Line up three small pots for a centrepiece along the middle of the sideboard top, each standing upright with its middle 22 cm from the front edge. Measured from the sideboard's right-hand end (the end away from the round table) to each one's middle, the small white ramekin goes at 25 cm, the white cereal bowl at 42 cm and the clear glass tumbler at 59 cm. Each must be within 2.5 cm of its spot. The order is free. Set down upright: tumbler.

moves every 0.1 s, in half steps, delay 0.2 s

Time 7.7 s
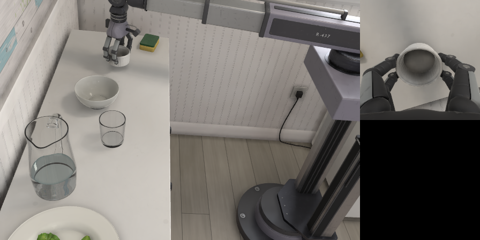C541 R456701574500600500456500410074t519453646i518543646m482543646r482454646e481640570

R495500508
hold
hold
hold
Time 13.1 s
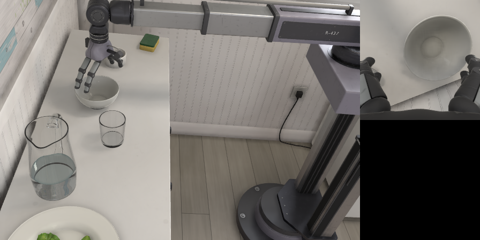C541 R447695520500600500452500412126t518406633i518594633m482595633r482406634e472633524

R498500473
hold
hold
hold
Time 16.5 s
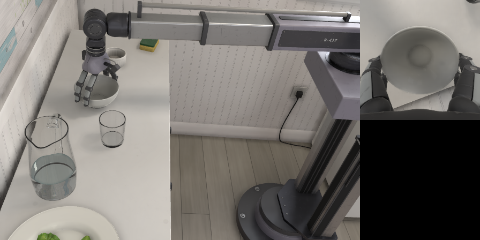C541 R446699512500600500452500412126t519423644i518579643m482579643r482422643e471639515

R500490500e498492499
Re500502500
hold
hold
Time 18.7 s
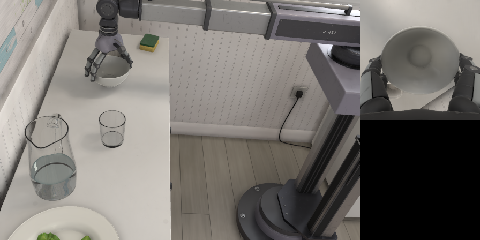C541 R453695536501600500425500434126t518424644i518579643m482580642r482422643e478634537

R500524500e503528499
R500510500e503512499
Re502504501
R500500500
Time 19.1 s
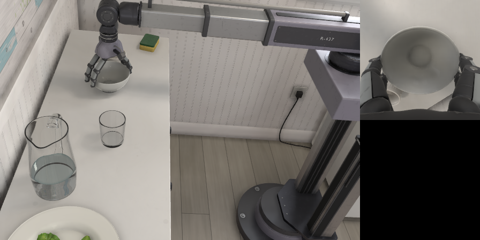C541 R453702536501600500425500434126t518424644i518579643m482580642r482422643e478640537

hold
R500500500500500500500
R500502500t500510503i500482506m500486505r500518506
Rt500502500i500497501m500498501r500503501
Rt500499500i500501500m500501500r500499500
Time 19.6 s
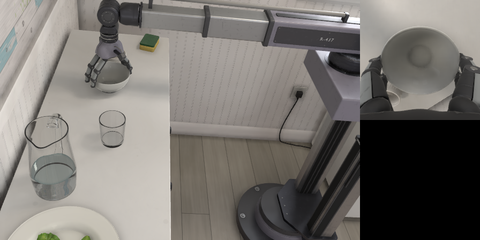C541 R453702536500600500425500434126t518424644i518580643m482580642r482422644e478640537

Rt500498500i500501500m500501500r500499500
Rt500498499i500501499m500501499r500499499
Rt500498498i500501499m500501499r500499499
Rt500489493i500507495m500507495r500493495
Rt500484489i500515490m500515490r500483489
Rt500482487i500517489m500517490r500480488
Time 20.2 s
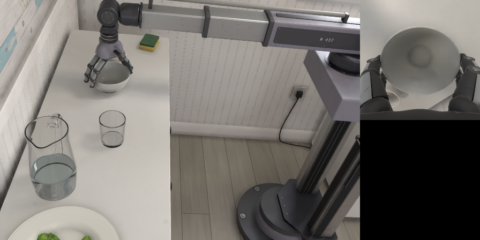C541 R453702536500600500425500434126t519421642i518583640m482584640r482419642e478640537

Rm500512492r500486491
R500496500t500494495
R500482500e500482500
R500466500t500499499e500466500
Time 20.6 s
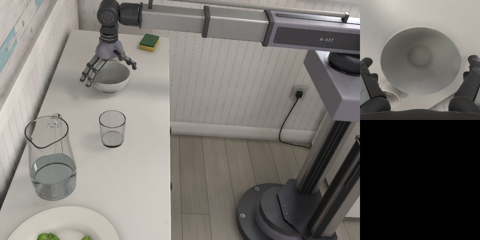C541 R453702536500600500425500434126t519401629i518599630m482601630r482399630e478640537

R500452500e500458500
R500446500e500456500
R498444499e501456498
R500448500e501456498
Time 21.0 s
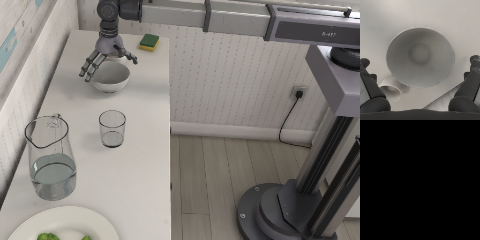C541 R453696536500600500425500434126t519400627i518601630m482600630r482399629e478634537

R500458500e501458498
hold
hold
hold
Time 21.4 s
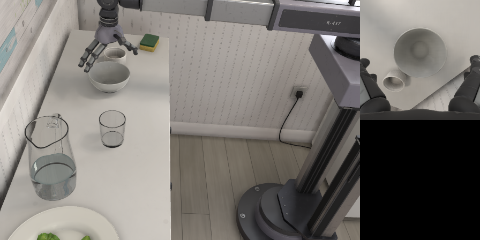C541 R453686536500600500425500434126t519400627i518601630m482600630r482399629e478624537

hold
hold
R503500483t500506506i500493504m500493504r500507504
R507500462t500512510i500488508m500488508r500512508
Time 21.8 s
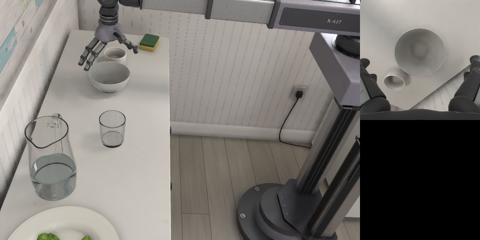C541 R453685536500600500425500434126t519400627i518601630m482600630r482399629e478624537

R511500436t500512509i500487508m500487508r500513508
R512500416t500512509i500489508m500489508r500512508
R516500399t500511508i500490507m500490507r500510507
R517500397t500510507i500487508m500487508r500512508
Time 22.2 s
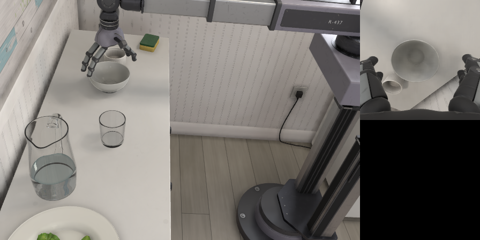C541 R455685526500600500425500434126t519411637i518589637m482589638r482411637e480624530

R519500394t500510505i500486506m500486506r500512506
R519500394t500509503i500486504m500486504r500514504
R517500393t500507502i500489502m500489502r500512502
R516500395t500505500i500489500m500489500r500511500
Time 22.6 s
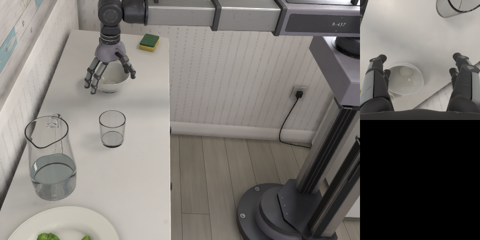C541 R459685504500600500425500434126t519425645i518574646m482574646r482425646e483624511

R517500397t500504500i500490500m500490500r500510500
R517500400t500506500i500496500m500497500r500505500
R515500415t500510500i500497500m500498500r500503500
R511500434t500502501i500495501m500495501r500506501
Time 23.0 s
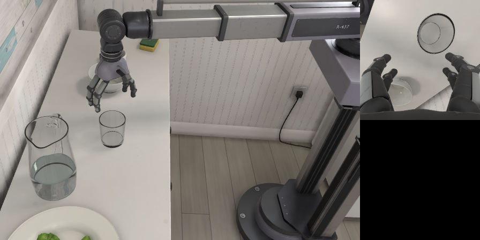C541 R463685481500600500425500434112t519432647i518560647m482560647r482439647e486624490

R507500455t500506502i500484501m500483501r500516501
R504500474t500502500i500500499m500500499r500500499
R502500489t500505500i500497500m500497500r500503500
Rt500501498i500508499m500508499r500492499
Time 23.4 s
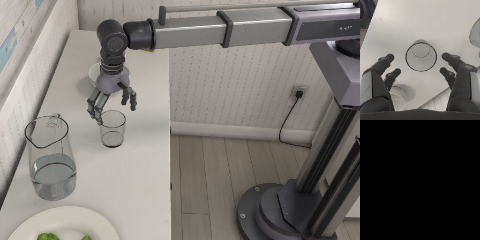C541 R465685468500600500425500434095t519440648i518551648m482551648r482449647e488624477

Rt500500499
hold
hold
hold
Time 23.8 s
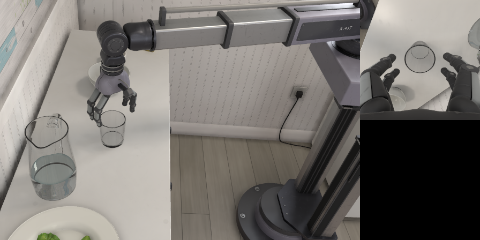C541 R465685467500600500425500434100t519442647i518558647m482558647r482442646e489624476

R499500502
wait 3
R500504500
R500518500e500518500
R500534500e500534500
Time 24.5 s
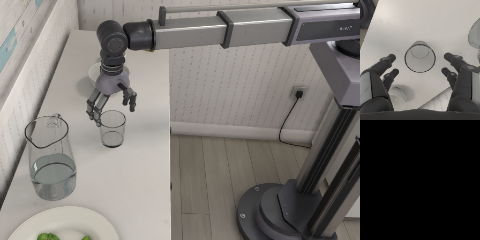C541 R465685467500600500425500434100t519442647i518558647m482558647r482442646e489624476

R500548500e500542500
R500552500e500546500
R500548500e500544500
R500534500e500534500
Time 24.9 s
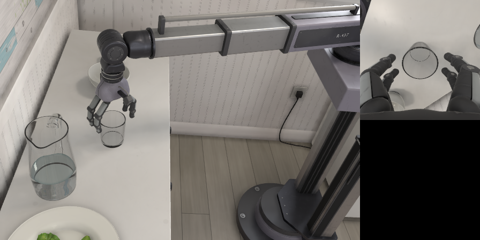C541 R465693467500600500425500434100t519442647i518558647m482558647r482442646e489630476

R500516500e500516500
hold
hold
Rt500506500i500497500m500497500r500504500
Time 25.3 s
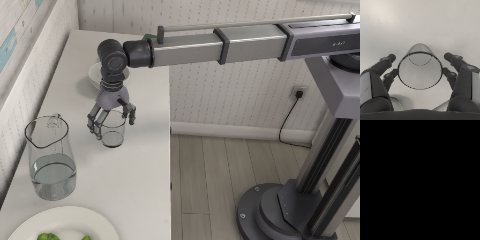C541 R465699467500600500425500434100t519442647i518558647m482558647r482442646e489637476

Rt500512500i500491500m500492500r500510500
Rt500513500i500488500m500488500r500513500
Rt500508500i500488500m500488500r500513500
Ri500488500m500488500r500513500
Rt500502500i500488500m500488500r500512500
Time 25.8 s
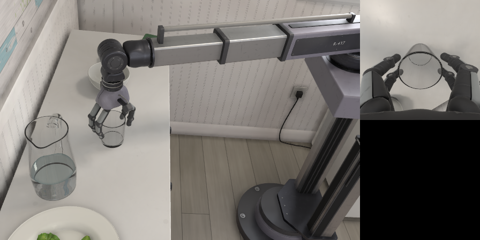C541 R465699467500600500425500434079t519454647i518549647m482549647r482452646e489637476

Rt500504500i500488500m500488500r500510500
Rt500507500i500501500m500501500r500499500
Rt500510500i500502500
Rt500503500i500493499m500493499r500507499
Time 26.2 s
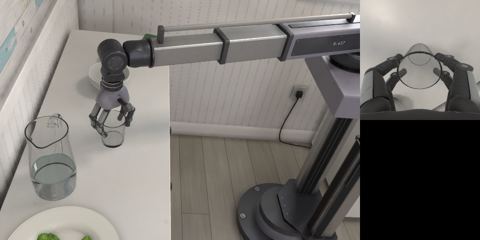C541 R465699467500600500425500434065t519458647i518539647m482539647r482460647e489637476

Rt500507499i500479497m500479497r500517498
Rt500513497i500469493m500468493r500526495
Rt500517497i500471493r500528494
Ri500473494m500474494
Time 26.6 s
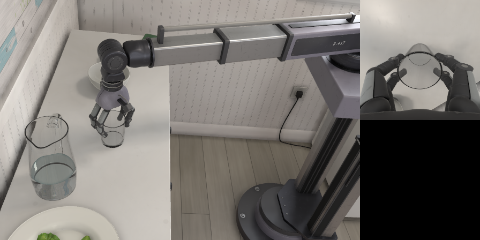C541 R465699467500600500425500434062t519460647i518538647m482538647r482460646e489637476

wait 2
R500498500
R500488500e502488501
R500474500e502474501
R500466500e502466501
R502468501e502470501
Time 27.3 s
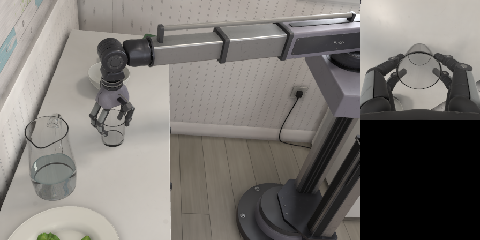C541 R465697467500600500425500434061t519460647i518537647m482537647r482460646e489636476

hold
R500496500
hold
hold
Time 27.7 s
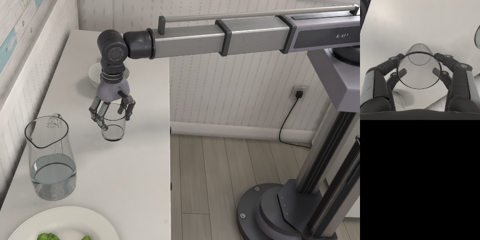C541 R465692468500600500425500434061t519460647i518537646m482537647r482460646e489630476

hold
R496498514
R488498530
R480500551
R473500566
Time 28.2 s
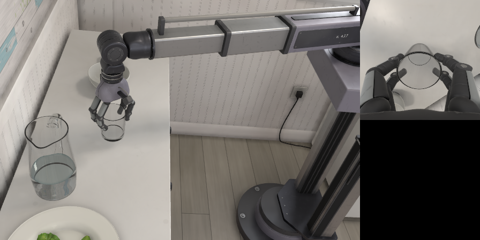C541 R465692468500600500425500434061t519460647i518537646m482537647r482460646e488631477

R470500575
R469500577
R473500566
R479500548
